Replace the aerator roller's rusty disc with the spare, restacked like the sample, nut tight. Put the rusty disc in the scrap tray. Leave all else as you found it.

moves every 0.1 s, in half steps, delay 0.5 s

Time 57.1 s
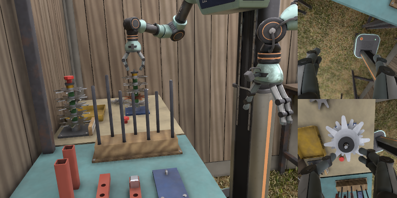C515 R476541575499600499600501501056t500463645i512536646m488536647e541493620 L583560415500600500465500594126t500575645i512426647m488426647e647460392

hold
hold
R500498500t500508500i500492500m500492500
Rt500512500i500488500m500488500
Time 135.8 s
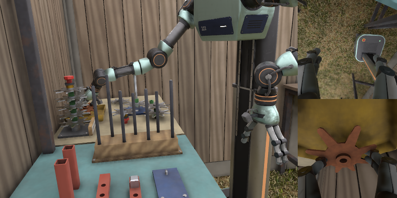C515 R402594565445579528451497413084t500446645i512544647m488552646e509528564 L583590414500600500465500594126t500575645i512426647m488426647e647490392

hold
R503498500
hold
hold
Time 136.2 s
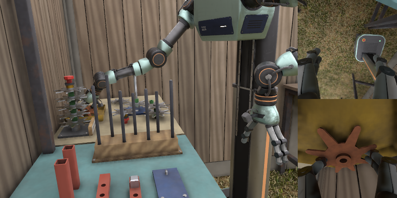C515 R402599565445579528451497413084t500446645i512544647m488552646e508527563 L583590414500600500465500594126t500575645i512426647m488426647e647490392

hold
hold
Rt500515500i500491499m500487500
R501498502t500499500i500499500m500500501
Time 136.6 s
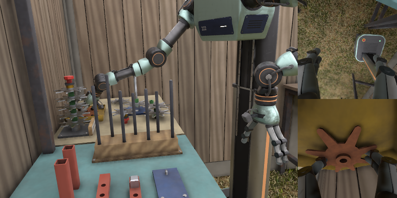C515 R402601565445579528451497413084t500446645i512544646m488552646e508527563 L583590414500600500465500594126t500575645i512426647m488426647e647490392

Rt500499500i500501500m500501500
Rt500498500i500503500m500502500
Rt500498500i500504500m500503500
Rt500494500i500513500m500507500
R503498500t500487500i500523500m500514500
R503496500t500489500i500521499
R503478500t500496500i500511499m500504500
R501452502i500501500m500498500
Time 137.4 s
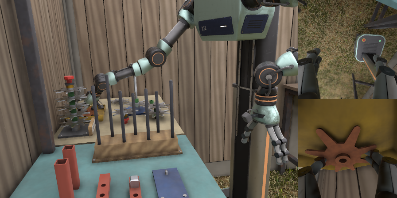C515 R402601565445579528451497413089t500443645i512545646m488554646e507526563 L583590414500600500465500594126t500575645i512426647m488426647e647490392

R502422503t500503500i500497500
R502406503
R502410503i500498500
R501434502
